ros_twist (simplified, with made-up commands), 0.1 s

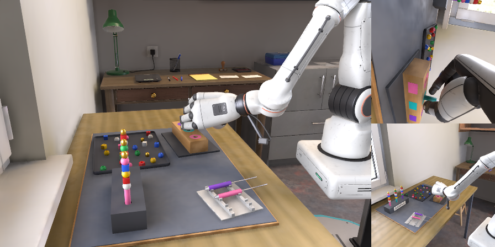R 586 1 75, 41 -79 -46, 90 42 8, 7, tips 21 46 177, 22 87 178, 9 62 103, -14 59 89, -31 56 80. Base. Camera 623 981 427, -2 -94 -33, -100 2 0

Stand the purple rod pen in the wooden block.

twist: {linear: {x: -0.042, y: 0.082, z: 0.051}, angular: {x: 0.08, y: -0.08, z: 0.00}}
gripper: {position: 0.007}
thumb: {thumb_x: 0.000, thumb_y: 0.000, thumb_z: 0.000}
index: {index_x: 0.000, index_y: 0.000, index_z: 0.000}
middle: {middle_x: 0.000, middle_y: 0.000, middle_z: 0.000}
ring: {ring_x: 0.000, ring_y: -0.001, ring_z: 0.016}
little: {little_x: 0.007, little_y: -0.003, little_z: 0.012}
cmd_vel: {linear: {x: 0.000, y: 0.000}, angular: {z: 0.00}}
